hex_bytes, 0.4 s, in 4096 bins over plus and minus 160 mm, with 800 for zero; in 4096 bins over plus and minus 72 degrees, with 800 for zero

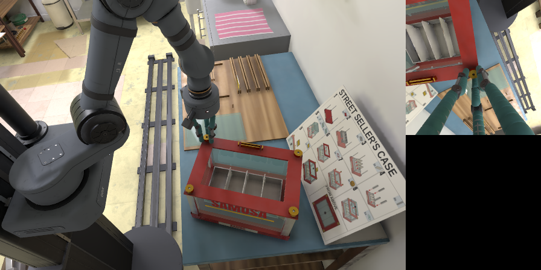R -56 671 536, 0 100 0, -96 0 -30, 22. Base. Camera 875, -8 77 63, 99 10 0

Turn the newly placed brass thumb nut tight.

7FE7FD8047F8805DA7FFF800800800
